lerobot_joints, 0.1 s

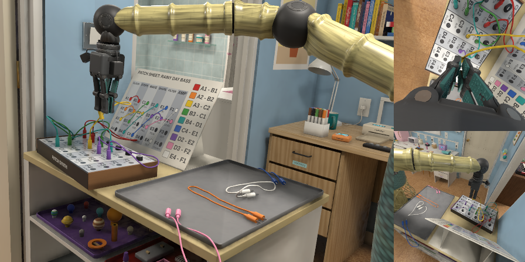R joints 113 3 61 52 -57 -82 35, 951 75 1009, 5 1 -100, 11 -99 -1, 6. Torso joints 534. Base. Camera -9 678 1217, 68 -70 -23, -70 -71 8
{"j1.pos": 112.6, "j2.pos": 3.5, "j3.pos": 61.4, "j4.pos": 52.1, "j5.pos": -57.0, "j6.pos": -81.6, "j7.pos": 34.8, "grip.pos": 5, "t1.pos": 534.3, "forward.pos": 0.0, "left.pos": 0.0, "turn_left.pos": 0.0}

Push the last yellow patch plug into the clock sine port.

{"j1.pos": 112.9, "j2.pos": 4.4, "j3.pos": 60.8, "j4.pos": 52.9, "j5.pos": -56.8, "j6.pos": -81.3, "j7.pos": 35.4, "grip.pos": 0, "t1.pos": 534.3, "forward.pos": 0.0, "left.pos": 0.0, "turn_left.pos": 0.9}
